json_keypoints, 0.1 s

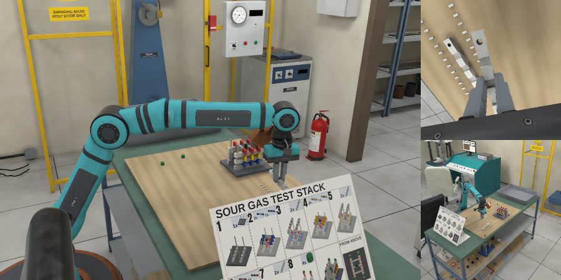R 814 335 122, 0 0 -100, -79 -61 0, 13. Base. Camera 1065 -829 758, -37 84 -39, 92 40 1
{"arm": {"points": [814.6, 335.6, 241.8, 827.7, 345.6, 121.7, 801.3, 325.1, 121.8]}, "base": [0.0, 0.0, 0.000]}

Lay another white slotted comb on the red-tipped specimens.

{"arm": {"points": [787.8, 370.7, 278.4, 796.8, 374.7, 158.4, 778.4, 366.0, 158.4]}, "base": [0.2, -0.1, 0.000]}
